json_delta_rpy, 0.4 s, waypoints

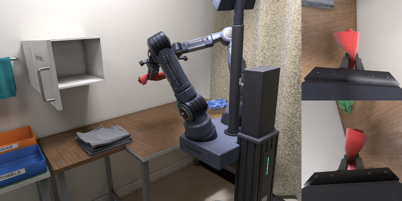R 533 -25 384, 63 -14 -76, -75 15 -65, 22. L 560 107 384, 63 -14 -76, 75 -16 65, 17. Base. Camera -707 957 665, 80 -53 -28, -57 -82 -6

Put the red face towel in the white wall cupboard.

{"right": {"position": {"x": 10.6, "y": 17.8, "z": 33.7}, "rotation": {"roll": -1.8, "pitch": -9.6, "yaw": -2.2}, "grip": 0.18}, "left": {"position": {"x": 17.3, "y": 16.5, "z": 34.6}, "rotation": {"roll": -1.7, "pitch": -9.7, "yaw": -2.1}, "grip": 0.14}, "base": {"forward": 0.0, "left": 0.1, "turn_left": 0.0}}
